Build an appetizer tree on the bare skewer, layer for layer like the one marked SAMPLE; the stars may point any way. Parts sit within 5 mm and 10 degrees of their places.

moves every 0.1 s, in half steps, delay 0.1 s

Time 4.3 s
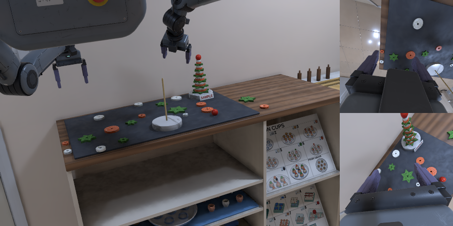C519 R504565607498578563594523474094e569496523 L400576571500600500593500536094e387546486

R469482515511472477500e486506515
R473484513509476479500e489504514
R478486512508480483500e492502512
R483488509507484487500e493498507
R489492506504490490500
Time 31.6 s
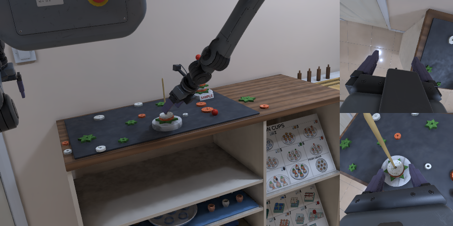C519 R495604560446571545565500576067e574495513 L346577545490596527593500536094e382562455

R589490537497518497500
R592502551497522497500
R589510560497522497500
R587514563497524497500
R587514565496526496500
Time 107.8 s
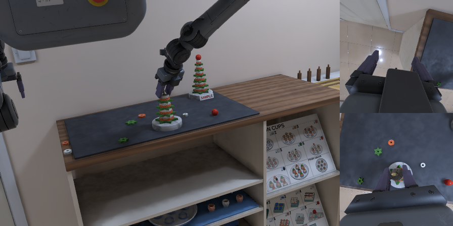C519 R488592564466582546581500559042e574492515 L346577545489596527593500536094e382562455

hold
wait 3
R508480488
R516458477
R521442475
R512430481500502500495
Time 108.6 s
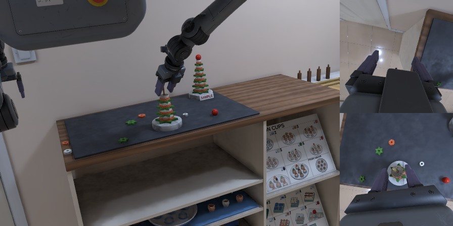C519 R490587561466582546581500559047e576487513 L346577545490596527593500536094e382562455

R493430502500506500500
R472438521500508500500
R450458538500510500500
R433482547500512500500
R423512546500516500500e443590584
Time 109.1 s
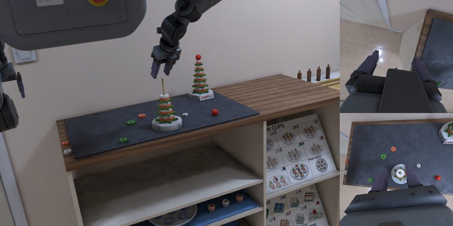C519 R485571563469582548584500554042e576483512 L346577545490596527593500536094e382562455

R423538538500518500500e430590583
R429558526500520500500
R437576515499524499500
R445584506500526500500
R451588503500528500500
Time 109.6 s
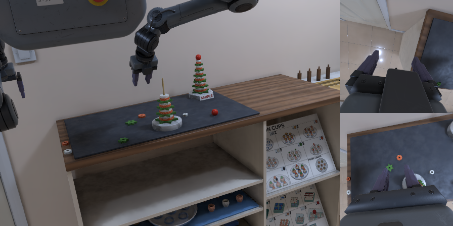C519 R466582573478582553592500538042e558508532 L346577545489596527593500536094e382562455

R459592500500528500500
R462592500501528499500
R470594499501526499500
R475588501500524500500
R486568503500518500500
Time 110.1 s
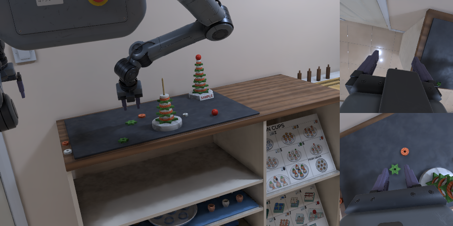C519 R454607573493582557599500513042e538527536 L346577545489596527593500536094e382562455

R492546503500510500500
R497520503
R500506500
hold
hold
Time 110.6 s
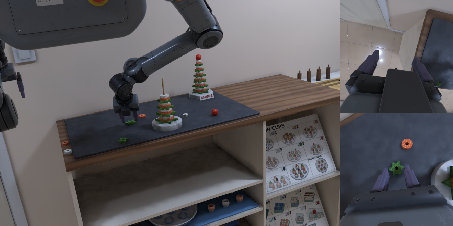C519 R451618574498582557600500504042e531532536 L346577545489596527593500536094e382562455

R500510500
R500520500
R500518500
R500512500
hold
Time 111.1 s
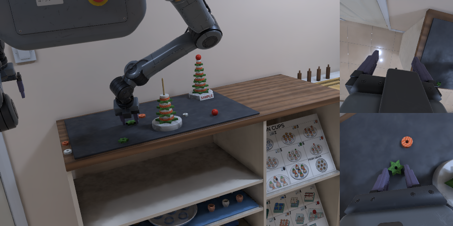C519 R451621574498582557600500504042e530532537 L346577545490596527593500536094e382562455

hold
R500500500500500500478
hold
hold
hold
hold
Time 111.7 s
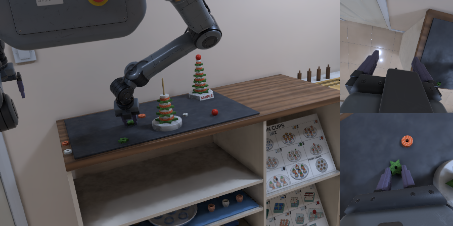C519 R451622574498582557600500504025e530532537 L346577545490596527593500536094e382562455

hold
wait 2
R500478500500498500500
R501452499500494500500
R510428498500486500500
R517412497500478500500
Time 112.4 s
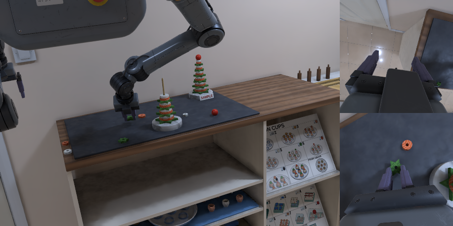C519 R451615574496582557600500508024e532531536 L346577545490596527593500536094e382562455

R528406494500474500500
R537408490500472500500
R544414489500472500500
R551418487500474500500
R558424483499474499500
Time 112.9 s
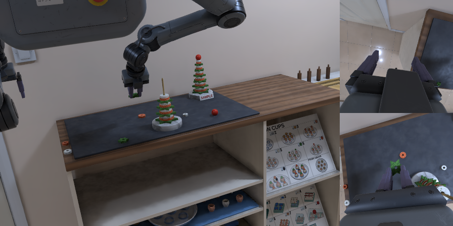C519 R461590571481582555595500532024e550517534 L346577545490596527593500536094e382562455

R565428481499474499500
R570436478499476501500
R573444475499478501500
R574458471500480500500
R571472471500484500500
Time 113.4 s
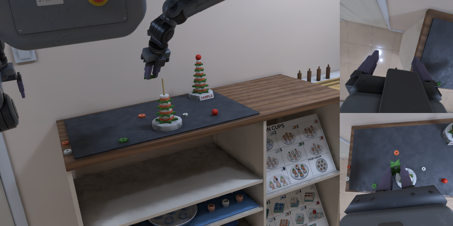C519 R480572565470582549585500553024e571492520 L346577545490596527593500536094e382562455

R556490476500490500500
R536502482501494501500
R515504490
hold
hold
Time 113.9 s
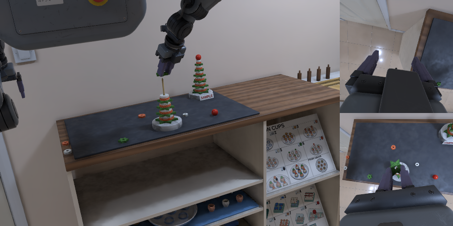C519 R491570560466582547581500559024e578475506 L346577545490596527593500536094e382562455

R499506501
R499512501
R499520501
R500526500
R500536500
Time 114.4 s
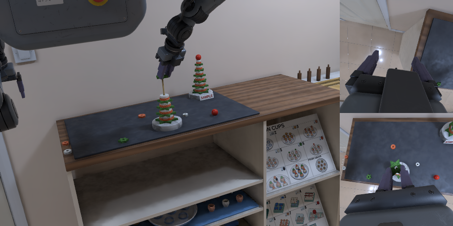C519 R490573560466582547581500559024e578477507 L346577545490596527593500536094e382562455

R500546500
R500556500
R500556500
R500546500
R500530500500500500514
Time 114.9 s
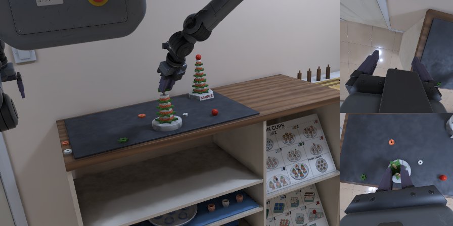C519 R490587560466582547581500559024e576485511 L346577545489596527593500536094e382562455

R501514499
R501504499
hold
hold
hold
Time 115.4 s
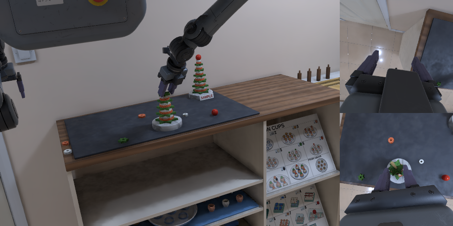C519 R491590560466582547581500559038e576487513 L346577545490596527593500536094e382562455

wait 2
R508478488
R516456477500498500500
R519440477500490500500
R511432486499482501510
R492434512499478501500e509466470
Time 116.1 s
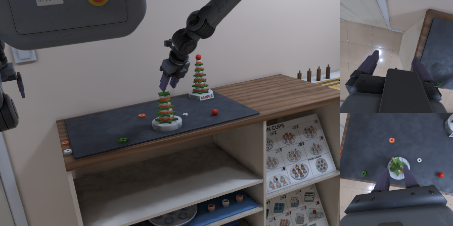C519 R493581556465582546579500561038e578478508 L346577545490596527593500536094e382562455

R473444540500476500500e501500496
R457466563500470500500
R444490577499466499500
R437516578500466500500
R438540571500466500500
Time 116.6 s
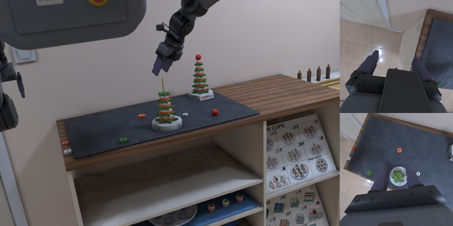C519 R485569568454582534560500580048e577480511 L346577545490596527593500536094e382562455

R442560561500464500500
R446572554500466500500
R452580545500468500500
R456586538500468500500
R461592532501470499500
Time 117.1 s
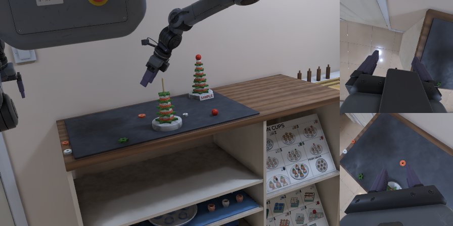C519 R469586585445582517530501595048e562502529 L346577545489596527593500536094e382562455

R465594528501472499500
R468594525500474500500
R472590523500478500500
R482568516501486499500
R493544510501492499500
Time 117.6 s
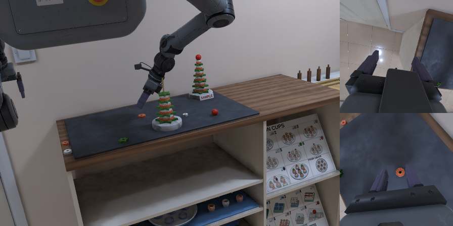C519 R460612593442582502504501600048e541518541 L346577545489596527593500536094e382562455

R500522506
hold
hold
hold
R500510500
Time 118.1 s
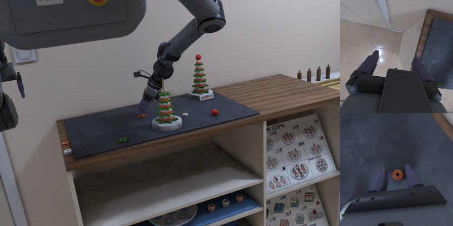C519 R459618594443582500500500600048e536520542 L346577545490596527593500536094e382562455

R500520500
R500518500
R501512501
R500506500
hold
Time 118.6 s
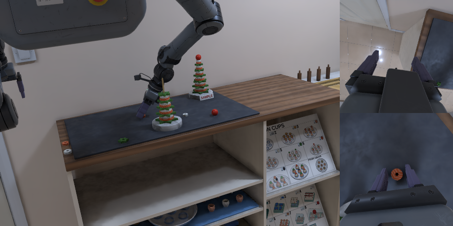C519 R459622594443582500500500600048e534522542 L346577545490596527593500536094e382562455

R500500500500500500479
hold
hold
hold
hold
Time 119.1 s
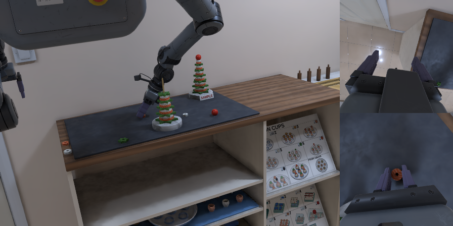C519 R459622594443582500500500600031e534522542 L346577545490596527593500536094e382562455

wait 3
R501476499500502500500
R504450498500506500500
R513426495500514500500
R521412487500522500500
R532408478500528500500
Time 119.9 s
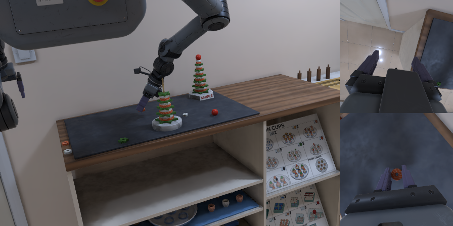C519 R460612593443582504506500600031e541518540 L346577546490596527593500536094e382562455

R536410471499530501500
R539414465500530503500
R541420459500530500500
R544426453500532500500
R547430448499530501500
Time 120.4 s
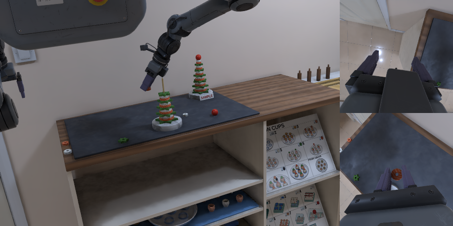C519 R470587585447582520535500594031e563503528 L346577545490596527593500536094e382562455

R548436441499528501500
R549444436500526500500
R546458436500522500500
R541474442500518500500
R527490462500510500500
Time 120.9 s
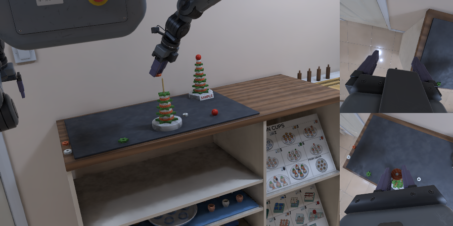C519 R484571568454582534558500581031e576482512 L346577545490596527593500536094e382562455

R514502485499504501500
hold
R500502500500500500500
hold
hold
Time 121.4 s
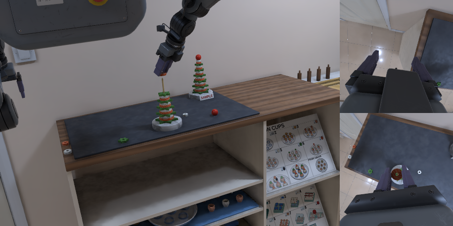C519 R488570563455582536562500578031e578476508 L346577545490596527593500536094e382562455

R500504500
R499510501
R499518501
R500526500
R500536500
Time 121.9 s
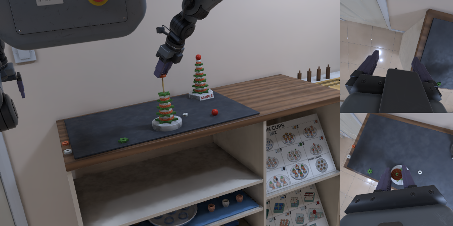C519 R487572563455582536562500578031e578477509 L346577545490596527593500536094e382562455

R500542500
R501546499
R500548500
R500538500
R500526500500500500515
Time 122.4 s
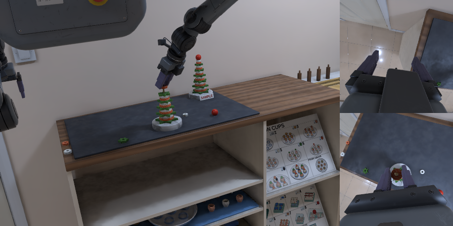C519 R487584563455582535562500578030e576484512 L346577545490596527593500536094e382562455

R500512500500500500514
hold
hold
hold
hold
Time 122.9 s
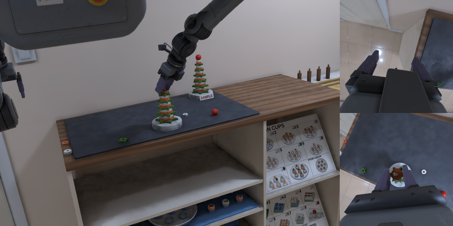C519 R487587563455582536562500578043e575486513 L346577545490596527593500536094e382562455

hold
hold
R511480491
R522458482
R523442478500496500500
R511434477500492500500e513446463
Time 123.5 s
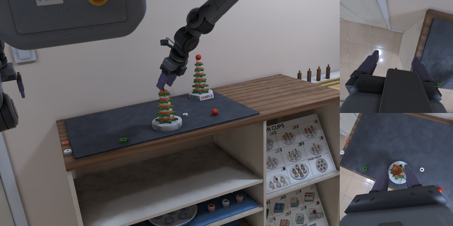C519 R490581561455582535562500578044e577481510 L346577545490596527593500536094e382562455

R481436482500488500500
R449444490500486500500
R421460494500482500500
R404474494500480500500
R397490493500478500500
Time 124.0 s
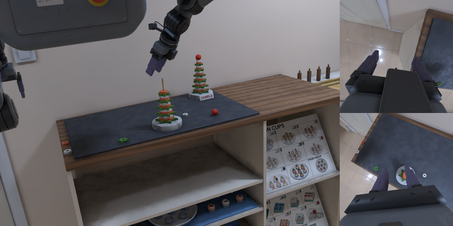C519 R478566557451582529551500586044e578477509 L346577545489596527593500536094e382562455

R395502489500476500500
R396512485500476500500
R398518480500476500500e430576571
R400526477500474500500
R404532473500474500500
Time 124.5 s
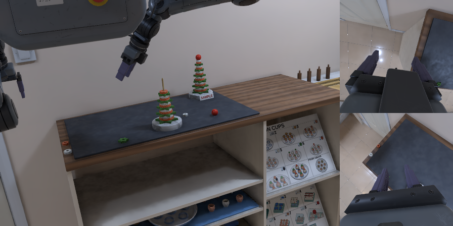C519 R449569553445582517529500596044e563500528 L346577545489596527593500536094e382562455

R407538467500474500500
R411542466500474500500
R414548466500474500500
R418554461500474500500
R424556458500474500500
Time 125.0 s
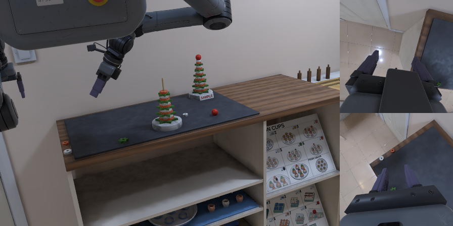C519 R424581544443582503504500600044e541518540 L346577545489596527593500536094e382562455

R428560457500476500500
R432566455500476500500
R438570455500476500500
R444574455500478500500
R448576456500480500500
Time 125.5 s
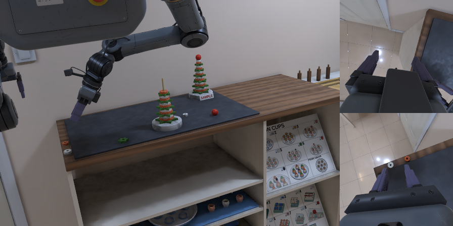C519 R405599532444582489480500598044e520531541 L346577545489596527593500536094e382562455

R456580459500482500500
R468580464500484500500
R482562475500488500500
R493540487501492501500
R498520496
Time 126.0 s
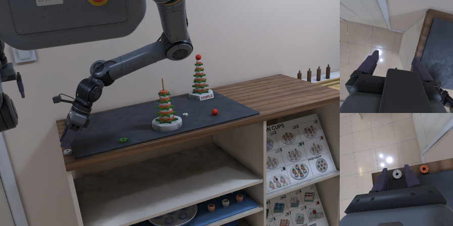C519 R396619522447582480466500594044e506540537 L346577545489596527593500536094e382562455

hold
hold
hold
hold
R500510500
R500520500
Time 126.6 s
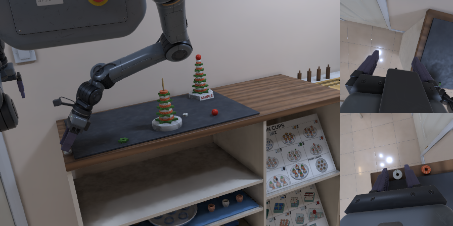C519 R396621522446582480465499594044e505540537 L346577545490596527593500536094e382562455

R500518500
R500510500
R500506500
hold
hold
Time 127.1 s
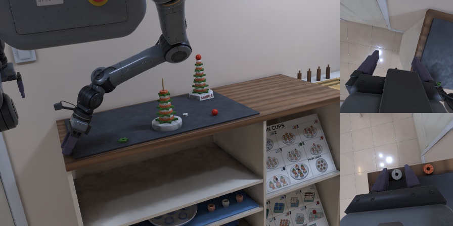C519 R396624522446582480465499594044e504541536 L346577545490596527593500536094e382562455

R500498500497500500479
hold
R500500500500500500500
hold
hold
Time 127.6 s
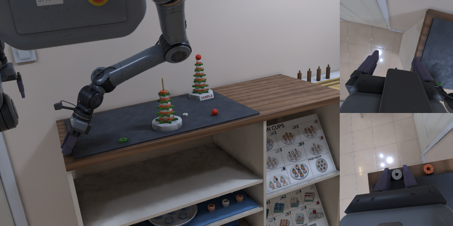C519 R396624522446582480465500594029e504541536 L346577545490596527593500536094e382562455

hold
hold
R500500500500500500496
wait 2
R501476501
R507452504500502500500
R526434516500506500500
R547428528500510500500
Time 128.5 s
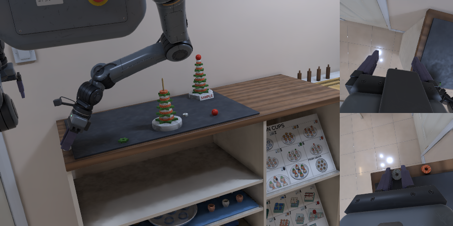C519 R396619522446582480466500594027e506540537 L346577545490596527593500536094e382562455

R568434539500514500500
R576442545500518500500
R582450547500520500500
R585454550500524500500
R588456550500528500500
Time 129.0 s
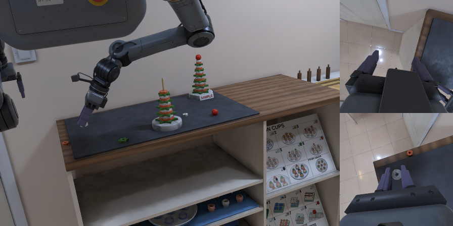C519 R415601533444582489480499598027e528530540 L346577545490596527593500536094e382562455

R589460548499528499500
R589460548500530500500
R589458548500534500500
R589460546500534500500
R590458547500536500500
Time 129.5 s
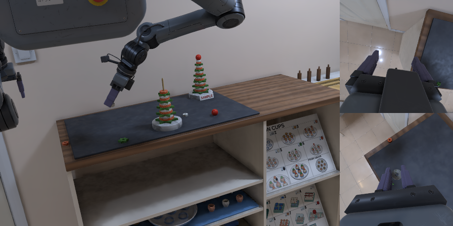C519 R440589546443582505509500600027e552515533 L346577545490596527593500536094e382562455

R590456544500536500500
R592454543500536500500
R592454540500536500500
R594456534500534500500
R596460527500532500500
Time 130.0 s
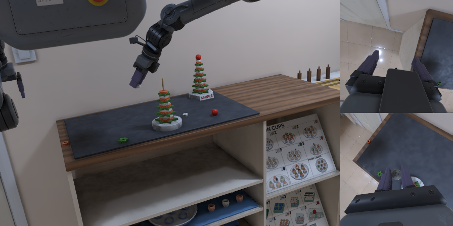C519 R465577559448582524543500590027e570495521 L346577545490596527593500536094e382562455

R591466520500528500500
R571482512500520500500
R548498504500512500500
R523502499501506501500
hold
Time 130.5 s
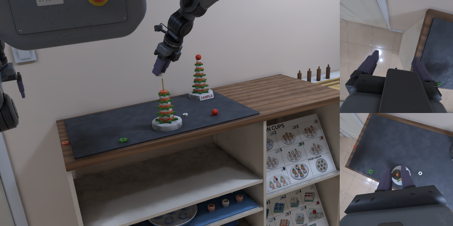C519 R487570563455582535562500579027e578477509 L346577545490596527593500536094e382562455

R500500500500500500500
hold
hold
R499506501
R499512501
